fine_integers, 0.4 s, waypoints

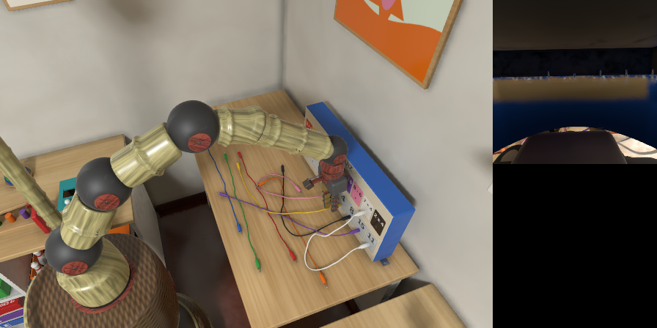R 774 -107 64, 14 -2 -99, -15 -99 0, 11. Camera 242 -584 989, 29 62 -72, 88 -48 -6
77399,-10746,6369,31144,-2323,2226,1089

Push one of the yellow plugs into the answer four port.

78451,-10921,6615,31067,-2296,2477,0
